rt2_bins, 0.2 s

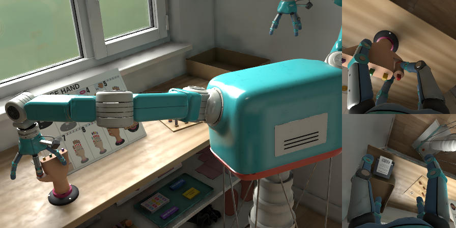R 437 -324 328, 0 0 -100, 0 100 0, 126, tips 0 -73 123, 72 0 123, 0 72 123, -72 0 123. L 121 773 137, 1 0 -100, -100 -5 -1, 14, tips 0 13 122, 76 0 121, 0 -14 122, -75 0 122. Base. Camera -936 692 797, 84 -28 -46, -35 -93 -7

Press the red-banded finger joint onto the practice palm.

0 128 128 128 128 128 128 0 128 128 128 128 128 128 128 128 128 128 128 128 128 128 124 128 128 128 255 128 128 128 128 128 128 128 128 128 128 128 128 128 128 128
